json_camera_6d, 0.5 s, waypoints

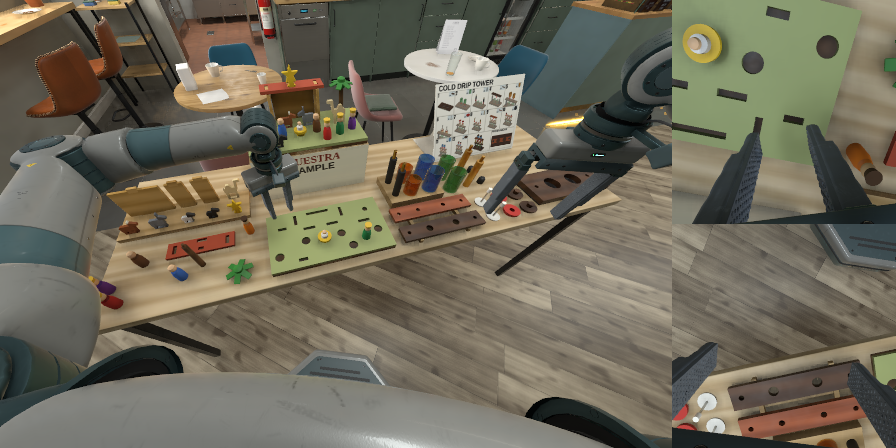R 396 -31 472, 0 60 80, -99 -9 6, 128. L -164 -42 671, -3 57 82, -81 47 -35, 45. Base. Camera 638, 0 -60 -80
{"right": {"position": [0.396, -0.031, 0.472], "rotation": [-0.108, 0.793, -0.600, -0.994, -0.087, 0.065], "gripper": 0.128}, "left": {"position": [-0.164, -0.042, 0.671], "rotation": [0.586, 0.674, -0.451, -0.810, 0.468, -0.353], "gripper": 0.045}, "base": [0.000, 0.000, 0.000]}

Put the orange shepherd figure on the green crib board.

{"right": {"position": [0.395, -0.031, 0.471], "rotation": [-0.108, 0.793, -0.599, -0.994, -0.086, 0.066], "gripper": 0.128}, "left": {"position": [-0.297, -0.037, 0.697], "rotation": [0.585, 0.648, -0.488, -0.811, 0.467, -0.353], "gripper": 0.045}, "base": [0.000, 0.000, 0.000]}
